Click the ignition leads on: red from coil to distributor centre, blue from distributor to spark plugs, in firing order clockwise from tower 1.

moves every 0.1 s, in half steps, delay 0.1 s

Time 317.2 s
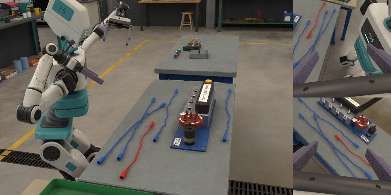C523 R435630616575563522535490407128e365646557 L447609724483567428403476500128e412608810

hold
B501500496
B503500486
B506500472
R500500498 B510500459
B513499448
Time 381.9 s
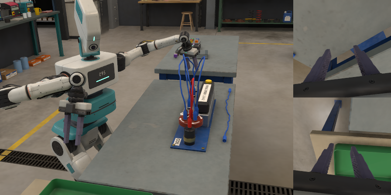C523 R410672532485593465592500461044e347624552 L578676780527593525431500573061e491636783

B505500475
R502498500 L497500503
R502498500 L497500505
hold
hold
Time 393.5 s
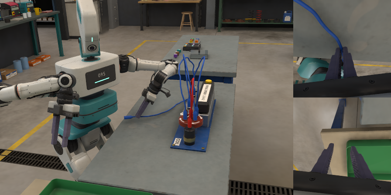C523 R401672531483593467589500454044e339624555 L476701651448585500505502400006e531652724

R500500500 L462500420495482513500
L462500422497482514500
L463500425497482514500
L464498423495482513500
L464498421497482514500
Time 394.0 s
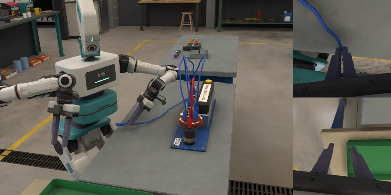C523 R401672531483593467589500454044e339624555 L466701629439578487522501402006e531657710

L466500421499480512500
L472500423502480509500
L478500422507480504500
L485498420513478499500
L490500419516476496500
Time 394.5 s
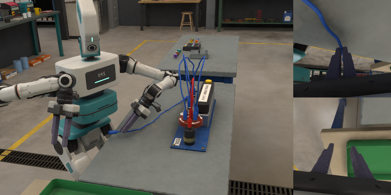C523 R401671531483593467589500454044e339624555 L458701608436574478539507408006e528660695

L494500418517476492500
L493500420517476492500
L493500420517476492500
L495506429514478493500
L497510437512480495500
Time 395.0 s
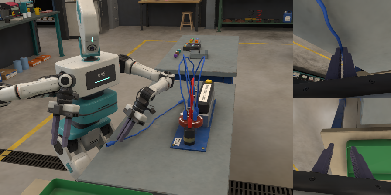C523 R401672531482593467589500454044e339624555 L456701586446581478558518421006e521654672

L497516456507484496500
L497520472505490497500
L500518485
L501516496
hold
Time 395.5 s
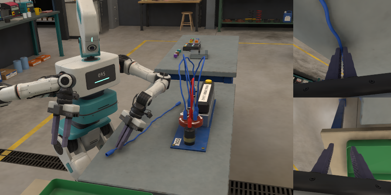C523 R401672531483593467589500454044e339624555 L455706577450584478566521428006e515653663

L500502500
hold
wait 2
L500500500500500500516
hold
hold
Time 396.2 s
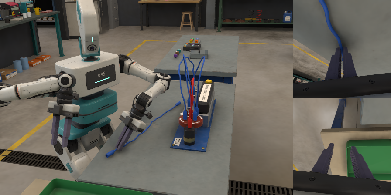C523 R401672531483593467589500454044e339624555 L455707577450584478566520428006e515653663

hold
hold
L500494500
L500484500
L500468500
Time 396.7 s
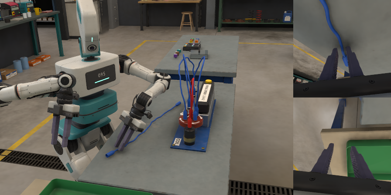C523 R401672531483593467589500454044e339624555 L455706577450584478566520428022e515653663

L501452502
R503500503 L504444507499504496500
R507502504 L505444514498510493522
R513506507500502498500 L508456525496518491500
R516508510500504498500 L514472534495524488500
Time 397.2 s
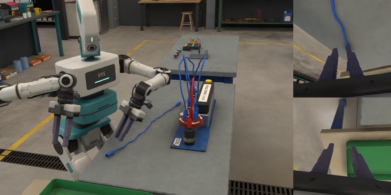C523 R402672531483593467588500453044e339624555 L456693579452585479563517425022e516646663

R519508513 L516486541495528486500
R521508514499502498500 L520494544493532486500
R521510514499504498500 L519498546493534486500
R521510514500504498500 L521498549496532484500
R523510514500504498500 L519498548498532485500
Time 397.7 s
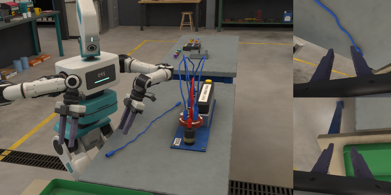C523 R407674535483593467587498450044e343622553 L461690591459590486541505409044e519642667

R523508514 L519498546497534487500
R521510514499502498500 L519498546497536487500
R521510514499504498500 L521498547497534487500
R521510514500504498500 L519498546499534489500
R521508514500504498500 L521496547499534489500
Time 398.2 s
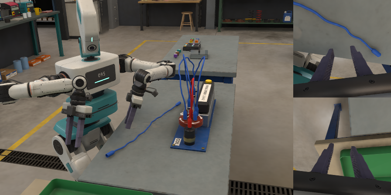C523 R413677539483593467585496447044e349619552 L467689604468594495510498401044e523639672

R522508512 L521496549501536490500
R521510514500502498500 L521496549501536490500
R521510514499504496500 L523500549501534490500
R521510514499504498500e519486499 L527502554498534491500
R522510512499504498500 L533506564498536491500
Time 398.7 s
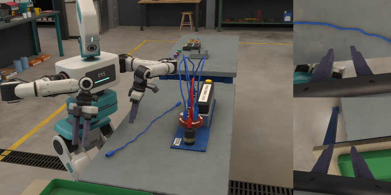C523 R419680542484593467583494445044e355618550 L473688617476597503477498403044e526637678

R520510511499504498500 L542508572497534489500
R518510511499504498500 L546512580497534489500
R517510513496504499500 L549514583497534489500
R518510511496504499500 L553516586497534489500
R518512511497504497500 L553516586497534489500
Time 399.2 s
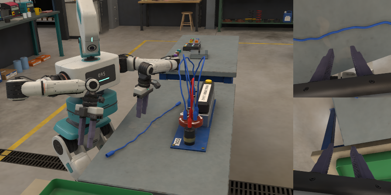C523 R424682545484592465581492442044e361615550 L485691638488599505446498416044e532638695

R516512510497504497500 L553516586497534489500
R516510510497504497500 L553516586499536489500
R518510511496504499500 L551514583501536490500
R517510513498504500500 L550512579501534490500
R517510515498504500500 L548510570504534491500
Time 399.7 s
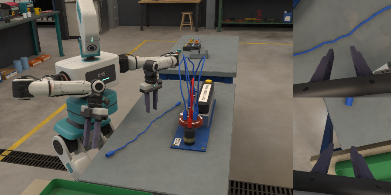C523 R428685548484592463578489439044e368614549 L498695659498600504424501435044e533640722

R517510515498504501500 L544508561506536491500
R516512517499504504500 L543504550508536494500
R514512518501504504500 L540502545511534497500
R514510518501506504500 L539500541513534497500
R516510518501506504500 L540500539513534497500
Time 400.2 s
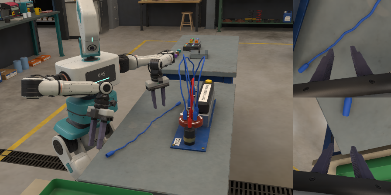C523 R433688553480591463576490436044e377614549 L511697676507599509406510467044e528641740

R515510520500504506500 L540500539513534499500
R516510518499504506500 L537500540513536499500
R516510518499504504500 L537500540513536499500
R514510520501504504500 L540498539513534499500
R514510518501504504500e533498508 L540498539514534501500
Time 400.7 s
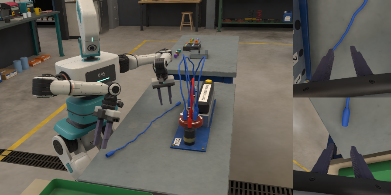C523 R437691557475590464573493432044e388614551 L521697686512598517401512497044e524640748

R516510518501504504500e536496511 L540500539514534501500
R516510518500504506500 L538500538514534501500
R516510518499504506500 L538498538514534501500
R514512518499504504500 L540498539514534501500
R514510520499504504500 L538500538516532504500
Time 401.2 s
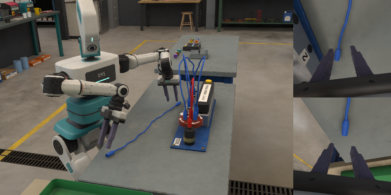C523 R442694563468588465571498429044e398614553 L532696697517595525406508533044e520640754

R514508518501504504500 L534500536516530504500
R513508516501504504500 L531500531512526503500
R508506510 L523498522508520502500
R507504506500500502500 L513498514506512501500
R503502503 L506500508504506501500
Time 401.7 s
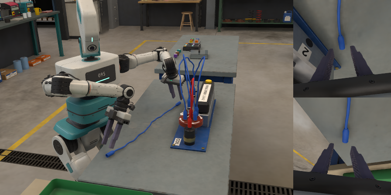C523 R445696567464587466568500427044e405615556 L540696705521593531416501555044e517640759

hold
hold
hold
R504510499500494500500 L500512498
R509522498500488500500 L500524498
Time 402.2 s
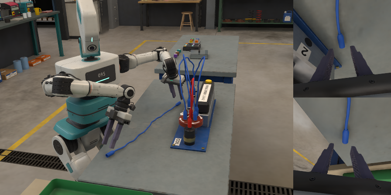C523 R445696567464587466569500428044e406616556 L541697706521593531417500556044e517640759

R509536498500486500500 L498538500
R507544498500488500500 L498544500
R505540497500492500500 L500538500
R502530499 L500528498
R500518500 L500518498
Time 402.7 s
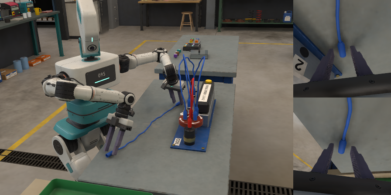C523 R447705567467586462576501435044e409620556 L541706706521592532417499556044e517641759

R500510500 L500510500
R500504500
hold
hold
R500502500500500500460 L500502502500500500460
R500502500500500500460 L500504500500500500460
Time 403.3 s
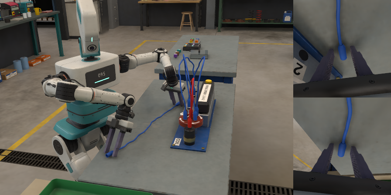C523 R447708567467586462576500435044e409621556 L541708706521593531417500556044e517641759

R500502500500500500460 L500504500500500500460
R500502498500500500462 L502504499500500500471
hold
hold
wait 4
R500494498502500499500 L500494500498500500500
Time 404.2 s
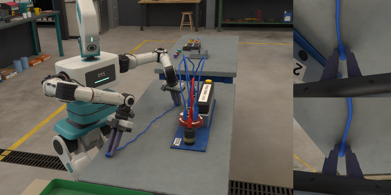C523 R447708567467587462576500435017e409621556 L541708706521592532417500556018e517642759

R502482500503500495500 L496484501494500500500
R503466503507500489500 L489466503487498503500
R505454505510498486500 L486452505482498506500
R510446509515498481500 L487446509477496509500
R519444515519496476500 L491444512473494510500
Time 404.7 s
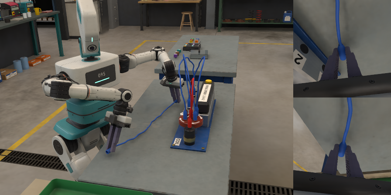C523 R447701567474590466576498435017e403618554 L539701706519595524417503555018e512639764

R526448521519498472500e445478490 L496446517468492511500e440498551
R531452522519498472500 L501450519466492512500
R535454525522498470500 L505452520466492512500
R537454526522498469500 L505452522468492513500
R537454526522498469500 L505452522467492514500
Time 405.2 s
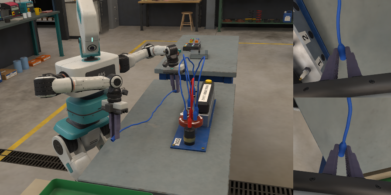C523 R455687573499599483576490436017e388614551 L538687711508600495413510548018e496638777

R536454528522498470500 L505452520467492514500
R538456528520500470500 L505454520467490514500
R541460527520502470500 L507456520467490514500e479512509
R546466528520506470500 L512464517470490513500e484516506
R554472530519510472500 L513472514470488513500
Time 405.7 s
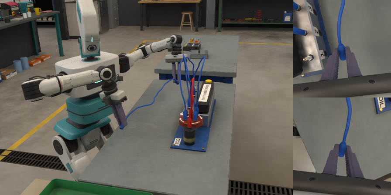C523 R465675580528596502572481433017e378616549 L540674717497593465408511537018e487641782

R562480530520516476500 L515480512470488511500
R566486531520520476500 L518486511470486511500
R568488532520522476500 L520488509470486511500
R566488531522522477500e516506500 L520488509470488511500
R568488532522520477500 L520488509472488512500
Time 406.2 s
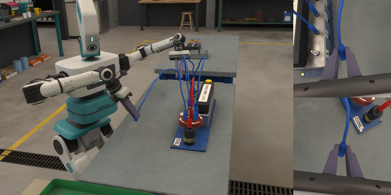C523 R482669588550585513556480420017e380619548 L544668720493579439403508523018e483644784

R568486532522520479500 L520488509472488514500
R568486534523522481500 L520488509472488512500
R567488536521522483500 L522490510476486513500
R566490539516526485500 L524490510481484512500
R567492544513530491500 L526492511485484509500
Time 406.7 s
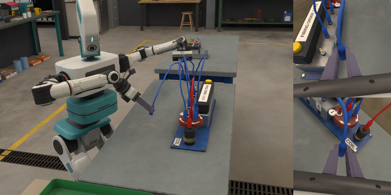C523 R500666598568571518535489407017e389621549 L550665722493560420400501510018e483646784

R570492551510534494500e589472539 L526494511488482507500
R569494555505536497500 L528494511492480508500
R567494554503538497500 L528494511492480506500
R567494554505538495500 L531496510492480506500
R566494550506534491500 L528498503490480506500
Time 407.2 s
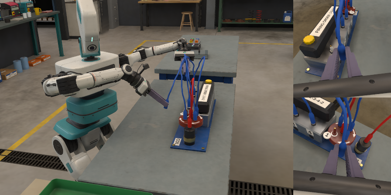C523 R519665611574567500504495400017e414615560 L557663725503551414400494493018e482646784

R561496542505530489500 L527498492491482504500e496512501
R554502530501526488500 L524502477492486498500
R547506516499520487500e543504550 L522506462493490494500
R543508503500512485500 L517510449494494490500
R538510495498506485500 L516512438495496488500
